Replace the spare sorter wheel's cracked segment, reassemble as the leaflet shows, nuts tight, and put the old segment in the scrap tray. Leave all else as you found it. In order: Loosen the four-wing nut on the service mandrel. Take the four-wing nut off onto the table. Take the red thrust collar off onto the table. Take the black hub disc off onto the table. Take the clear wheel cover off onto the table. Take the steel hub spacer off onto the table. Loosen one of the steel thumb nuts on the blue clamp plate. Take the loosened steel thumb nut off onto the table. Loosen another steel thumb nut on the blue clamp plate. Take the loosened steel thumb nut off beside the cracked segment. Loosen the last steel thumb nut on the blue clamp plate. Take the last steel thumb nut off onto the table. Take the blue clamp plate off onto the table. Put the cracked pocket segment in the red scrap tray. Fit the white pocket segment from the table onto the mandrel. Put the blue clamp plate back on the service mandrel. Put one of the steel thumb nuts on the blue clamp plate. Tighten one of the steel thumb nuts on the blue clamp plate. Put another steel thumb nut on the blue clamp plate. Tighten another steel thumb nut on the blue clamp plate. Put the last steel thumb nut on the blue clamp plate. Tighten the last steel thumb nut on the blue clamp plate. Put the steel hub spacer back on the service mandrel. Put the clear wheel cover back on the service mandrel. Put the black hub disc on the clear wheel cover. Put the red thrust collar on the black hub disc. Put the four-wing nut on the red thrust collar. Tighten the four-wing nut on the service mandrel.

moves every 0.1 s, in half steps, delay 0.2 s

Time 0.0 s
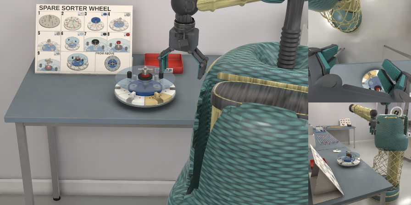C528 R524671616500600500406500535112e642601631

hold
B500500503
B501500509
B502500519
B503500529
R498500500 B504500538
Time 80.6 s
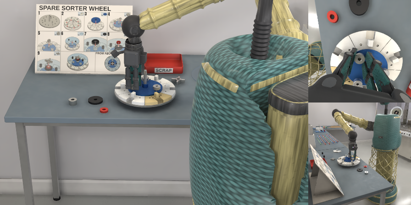C528 R482720696499600500521500598026e593618703

R504500496498500498510
R504500496498500498508
hold
R498500500
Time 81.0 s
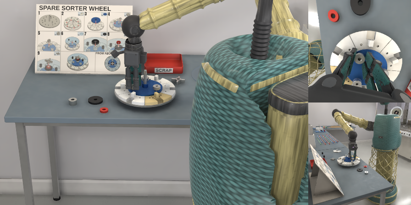C528 R482720696500600500519500598031e593618703

R498500500500514500500e500502500
R498500500500536500500
R500498500502564500500e495484494
R500498500502588500500
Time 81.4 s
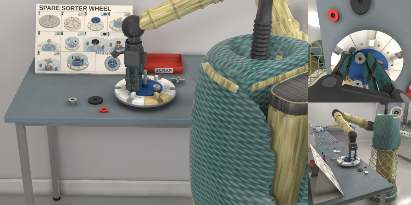C528 R482720695500600500523500597034e593618703

R498500498500600500500e489474489
R498498500500604500500
R500500500500604500500e487472487
R500500500502606500500e487472487
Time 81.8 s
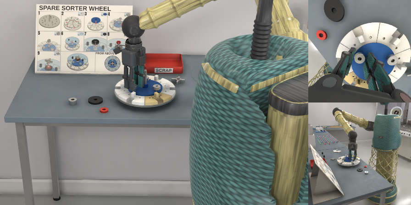C528 R482720695500600500574500567034e591614701

R500498500502606500500
R500498498500606500500e482466480
R500498498500606500500
R500500500500606500500e478464478
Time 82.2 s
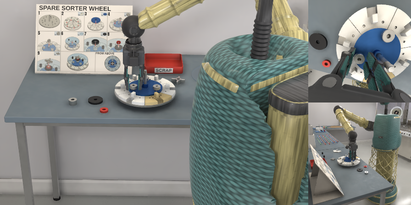C528 R482720696500600500600500495034e588607698

R500498500500608500500e476462476
R500500500500610498500e472462474
R500498500502610498500
R498498500502612500500e467456465
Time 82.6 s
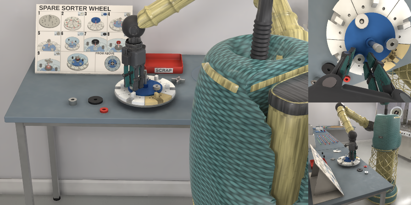C528 R482720696500600499565500424034e584599693

R498498498502616500500
R500498500500616500500e459456456
R500498500500616500500
R500500498502616500500e454458452
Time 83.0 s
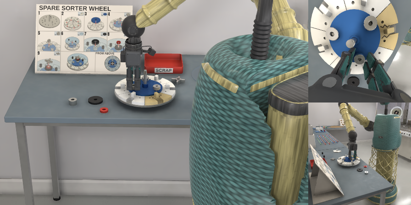C528 R482720696500600500487500401034e576589685

R500498498502616498500
R500500500500616500500
R498498500500616500500
R500500498500614500500e443470439
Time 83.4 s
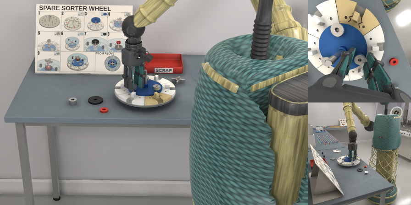C528 R482720695500600500416500446034e566580674

R500498500502614498500e443474439
R500500500502616498500
R498498500502616500500
R500500498500616500500e443488437
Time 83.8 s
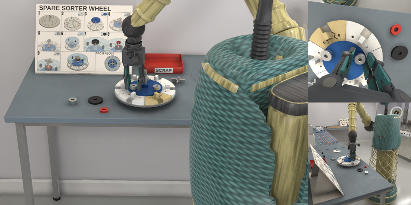C528 R482720696500600500404500530034e554573661

R500500500500614500500
R500500502502614500500e441496437
R498498500502614498500
R498498496500602498500
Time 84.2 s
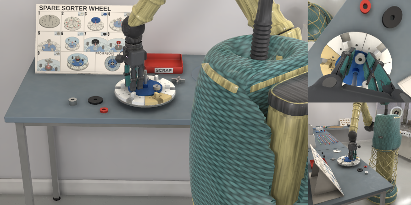C528 R482720696500600499461500592034e541570647

R498500498500580500500e461506459
R502502500502550500466
R502500502500522500500
R500498500500504500500
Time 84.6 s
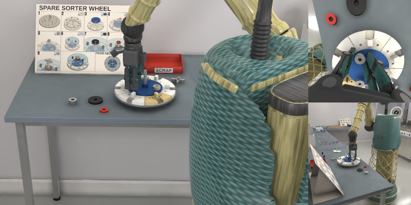C528 R481720696500600500534500594034e530571635

R500498500
R500498500500486500500
R500498500500462500500
R500498500500434500500e535494537
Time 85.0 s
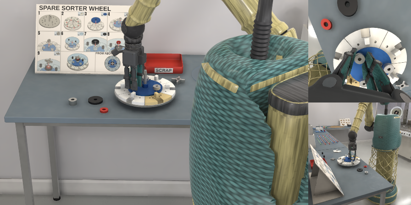C528 R482720696500600500544500590027e528571634

R500498500500406500500
R500498500500388500500
R500498498498384500500e564500570
R500498498498384500500
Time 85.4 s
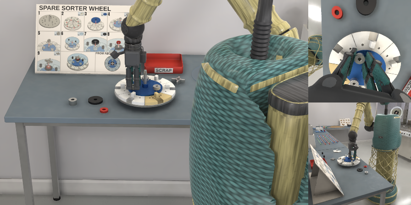C528 R482720696500600500499500600026e535570640

R502498498496384502500
R500498498496386502500e570518574
R500498498496384500500
R500498498496384500500e566530572
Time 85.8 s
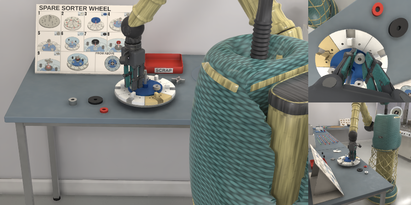C528 R482720696500600501423500563026e547571654

R500498498496384500500
R502498498496384498500e562540569
R502498498498384498500
R502498498498384500500e557546563
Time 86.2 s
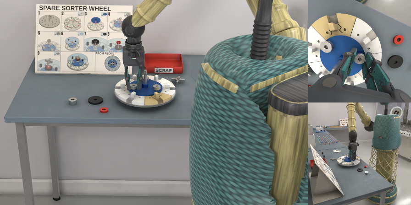C528 R482720696500600501402500481026e561576668

R502498498498386498500
R502498498498384498500e550550554
R502498498498384500500
R502498498498384500500
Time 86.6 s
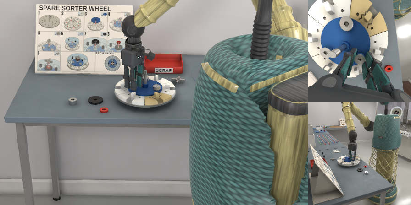C528 R481720696500600501451500413026e572585680

R502498498498388500500e537550539
R502498498498390498500
R502498498496388498500e531548535
R502498498496390498500
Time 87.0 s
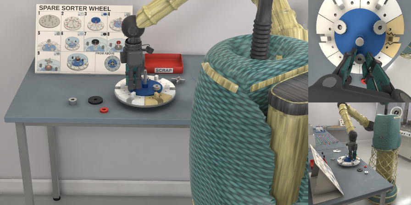C528 R482720696500600501533501406026e581595690

R502498498496392498500e526544528
R502498498498396498500
R502498498498394498500e520540522
R502498498498394498500
